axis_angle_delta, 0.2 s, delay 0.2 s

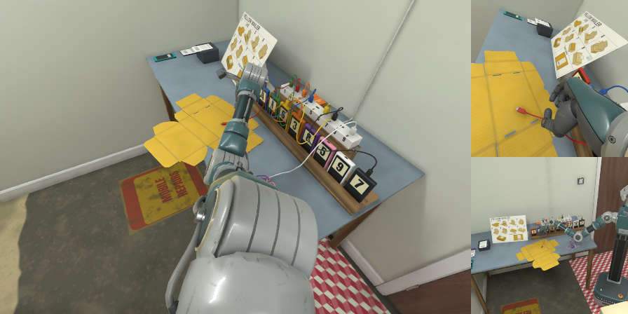R 191 -816 912, 22 0 -97, 12 -99 3, 7, tips 18 31 106, 18 63 108, 6 44 75, -10 40 66, -21 39 59. Base. Head -80 49. Camera 65 -84 1440, 12 -64 -76, -98 -18 0

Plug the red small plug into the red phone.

position: -0.7 0.3 -0.8; rotation: 0.71 0.69 -0.16 2.1; thumb: 0.0 0.0 0.0; index: 0.0 0.0 0.0; middle: 0.0 0.0 0.0; ring: 0.0 0.0 0.0; little: 0.0 0.0 0.0
base: 0.0 0.0 0.0
